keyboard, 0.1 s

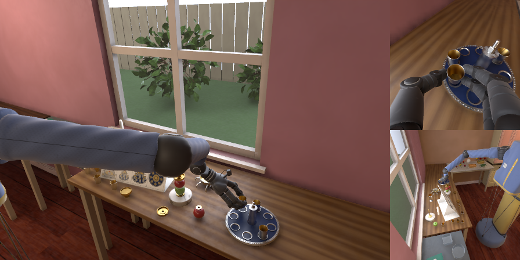R 186 828 930, 75 65 -12, -17 1 -99, 29, tips 0 -26 177, 15 25 178, -15 25 178. Base. Camera 898, -2 44 90, 100 4 0

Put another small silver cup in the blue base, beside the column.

> d1 f3 x15
